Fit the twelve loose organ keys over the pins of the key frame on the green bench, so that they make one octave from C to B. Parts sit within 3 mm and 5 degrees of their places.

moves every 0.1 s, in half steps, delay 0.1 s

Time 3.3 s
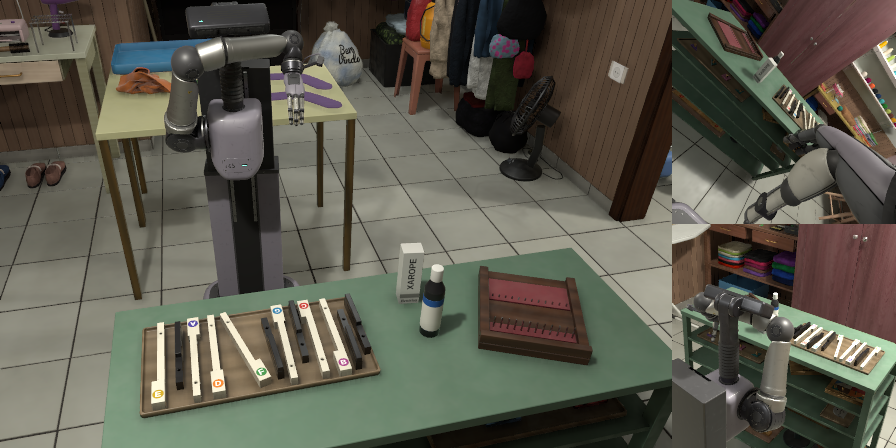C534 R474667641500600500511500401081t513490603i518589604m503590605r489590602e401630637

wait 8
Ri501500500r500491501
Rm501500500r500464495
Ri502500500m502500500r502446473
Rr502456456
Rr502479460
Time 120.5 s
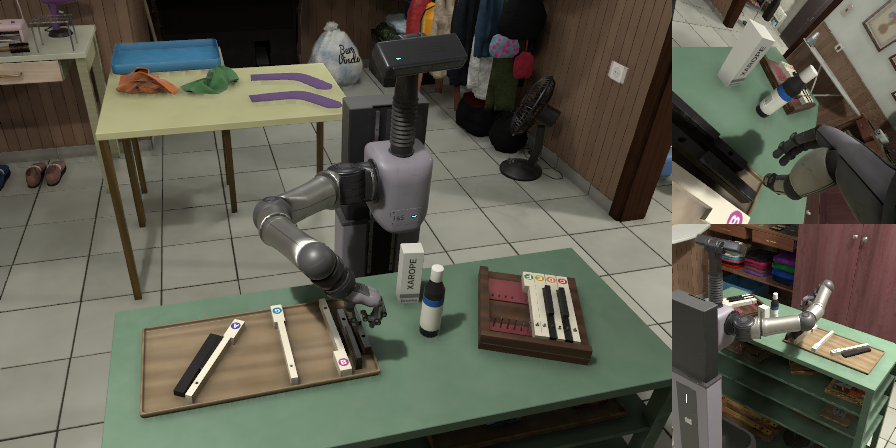C534 R510710474501600500598499518020t512523605i520555605m505556606r491534555e461684535

R345532540501490502500
R358530538501492502500
R375528534501494502500
R405524525
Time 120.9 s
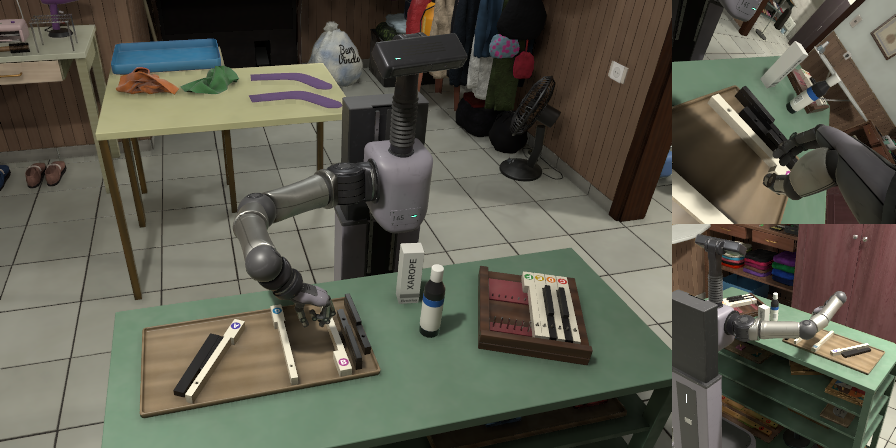C534 R485715479500600500597500523020t512523605i520555605m505556606r491534555e453687543

R437520517
R465514510
hold
hold
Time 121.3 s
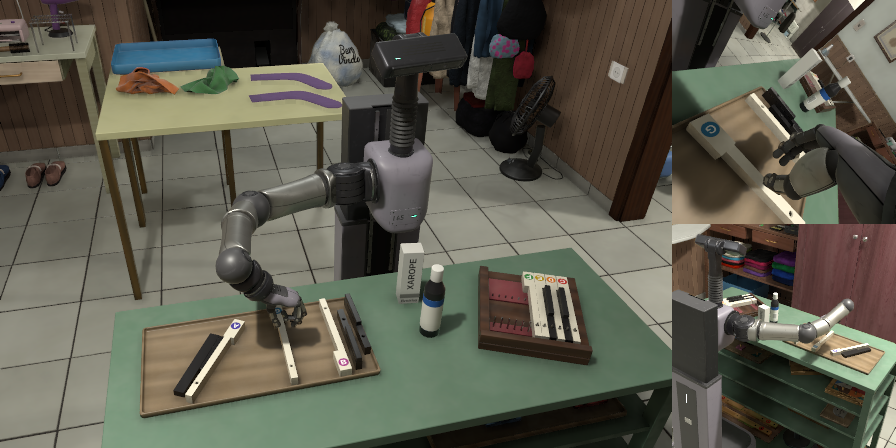C534 R474718482500600500597500524020t512523605i520555605m505556606r491534555e451687545

hold
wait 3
R504498502
R506498501
hold
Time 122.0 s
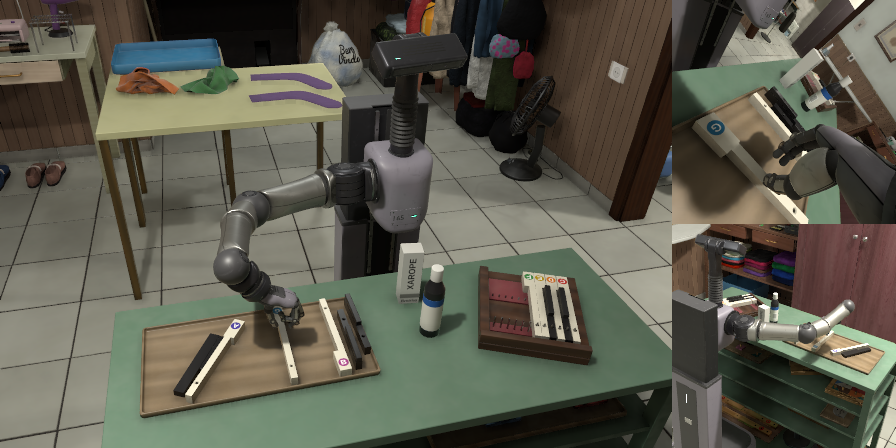C534 R474719482500600500597500524020t512523605i520555605m505556606r491534555e451687546

hold
hold
R503514500500498500500
R503532500
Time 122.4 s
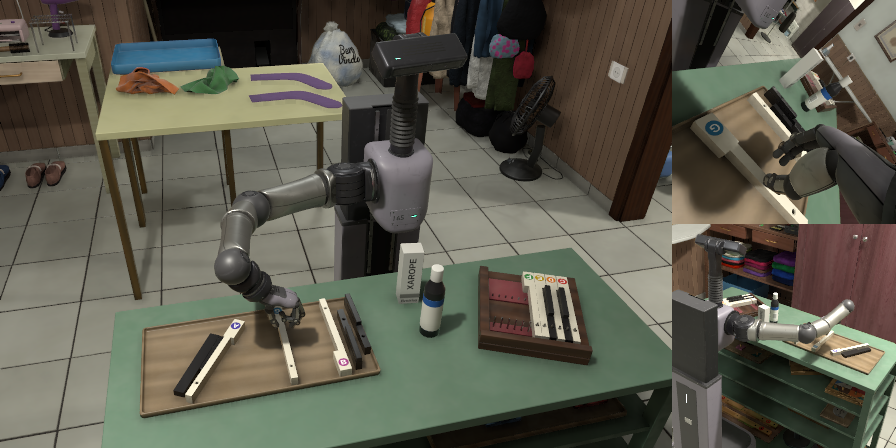C534 R474719482500600500597500524020t512523605i520555605m505556606r491534555e451687545

R503546500
R503550500
R503544500
R503532500
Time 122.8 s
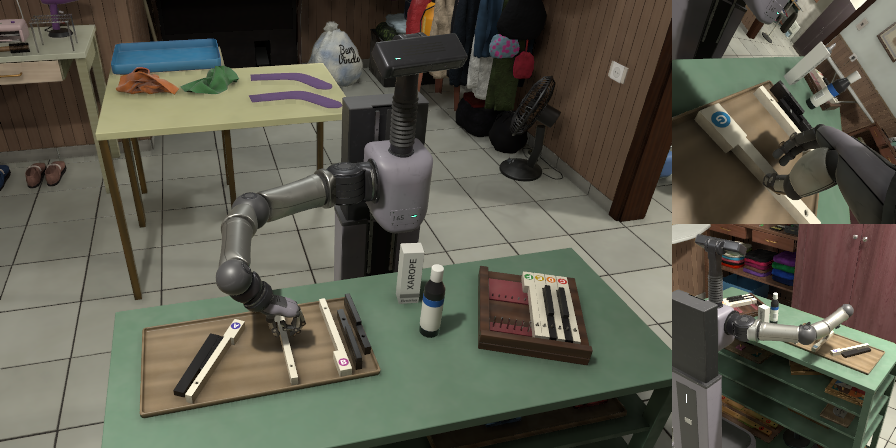C534 R475727482500600500597500525020t512523605i520555605m505556606r491534555e451689546

R501520502
hold
hold
hold
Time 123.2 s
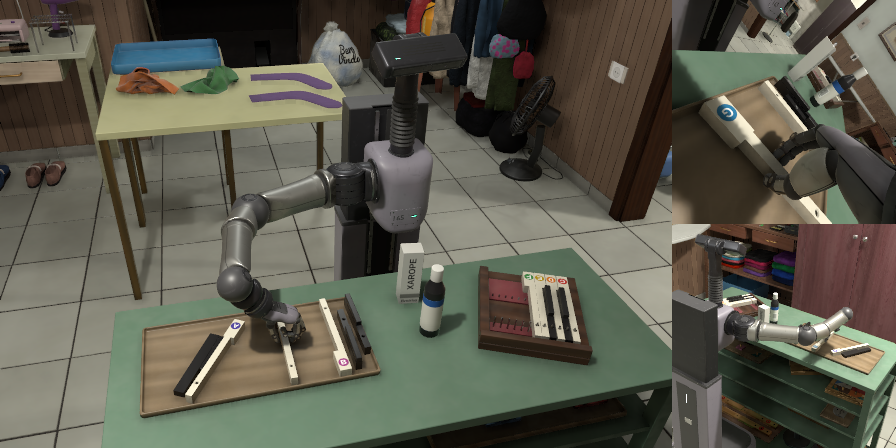C534 R475729482500600500597500525020t512523605i520555605m505556606r491534555e451690546

hold
Rt500507500i500494500m500494500
hold
Rt500507500i500494500m500494500
Rt500503499m500498499
Rt501508497i499496498m500496498
